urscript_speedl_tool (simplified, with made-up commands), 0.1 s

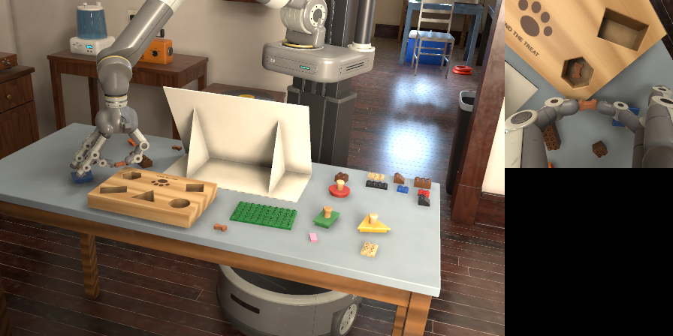R -349 619 1363, 0 100 -3, -89 -2 -45, 28, tips 0 -28 158, 30 113 167, 0 23 160, -30 116 164. Camera 677, 2 41 91, 100 -5 0

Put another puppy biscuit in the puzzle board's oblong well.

speedl(in_tool([0.221, 0.076, 0.003, 0.04, -0.05, 0.32]), a=5)
rq_move(214)
set_thumb([0.000, 0.000, 0.000])
set_index([0.000, 0.000, 0.000])
set_middle([0.000, 0.000, 0.000])
set_ring([0.000, 0.000, 0.000])
